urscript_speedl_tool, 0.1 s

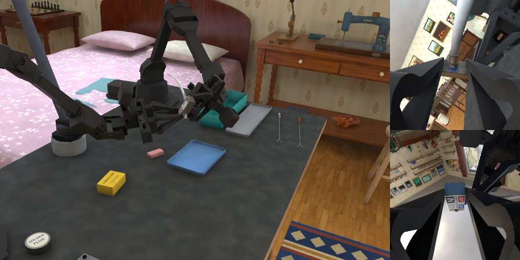R -31 392 908, 97 -15 21, -24 -20 95, 24. L -2 367 940, -47 -23 -85, -52 85 5, 26. Camera 1373, 2 43 90, 100 -4 0

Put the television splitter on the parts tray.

speedl(in_tool([0.000, 0.000, 0.000, 0.00, 0.00, 0.00]), a=5) # right
rq_move(201) # right
speedl(in_tool([-0.004, -0.004, 0.004, 0.38, -0.01, -0.30]), a=5) # left
rq_move(153) # left
